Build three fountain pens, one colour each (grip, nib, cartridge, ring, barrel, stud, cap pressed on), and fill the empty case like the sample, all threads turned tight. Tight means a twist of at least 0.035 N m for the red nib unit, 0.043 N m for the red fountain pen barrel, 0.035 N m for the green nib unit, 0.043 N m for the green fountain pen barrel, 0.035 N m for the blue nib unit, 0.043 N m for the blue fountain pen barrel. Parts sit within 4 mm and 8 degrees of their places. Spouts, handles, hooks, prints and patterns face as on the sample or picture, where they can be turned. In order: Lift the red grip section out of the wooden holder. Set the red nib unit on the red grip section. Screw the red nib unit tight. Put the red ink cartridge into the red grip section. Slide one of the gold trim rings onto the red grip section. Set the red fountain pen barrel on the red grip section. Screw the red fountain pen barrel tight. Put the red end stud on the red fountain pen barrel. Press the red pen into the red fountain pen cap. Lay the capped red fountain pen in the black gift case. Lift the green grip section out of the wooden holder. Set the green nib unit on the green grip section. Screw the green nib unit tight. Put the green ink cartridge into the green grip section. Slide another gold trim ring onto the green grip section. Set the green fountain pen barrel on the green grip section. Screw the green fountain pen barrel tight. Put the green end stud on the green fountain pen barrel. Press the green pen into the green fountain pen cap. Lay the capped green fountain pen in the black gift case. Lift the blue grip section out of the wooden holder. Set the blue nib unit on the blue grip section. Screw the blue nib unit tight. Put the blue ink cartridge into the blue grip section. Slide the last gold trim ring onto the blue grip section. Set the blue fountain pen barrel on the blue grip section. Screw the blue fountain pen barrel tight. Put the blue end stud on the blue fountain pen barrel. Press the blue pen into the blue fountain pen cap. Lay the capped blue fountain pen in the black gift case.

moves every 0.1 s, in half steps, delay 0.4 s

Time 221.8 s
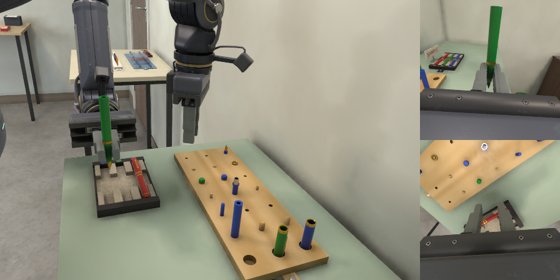C525 R491567386499600500494500400026e446459339 L461559354536500407407500464010e428488439

R500548500501494498500
R498530499
R498522499
hold
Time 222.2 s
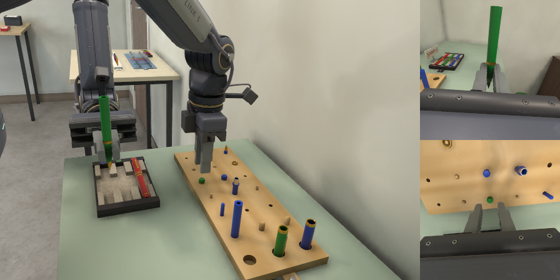C525 R497586391500600500534500406026e458475344 L461559354536500407407500464010e428488439

hold
R497498501
hold
R497498501500500500474
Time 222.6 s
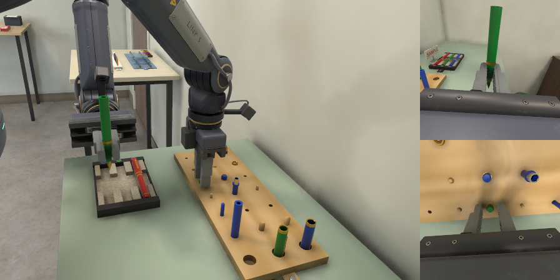C525 R497593390500600500535500407026e460480346 L461559354536500407407500464010e428488439

hold
R498498499
hold
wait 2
R497496501
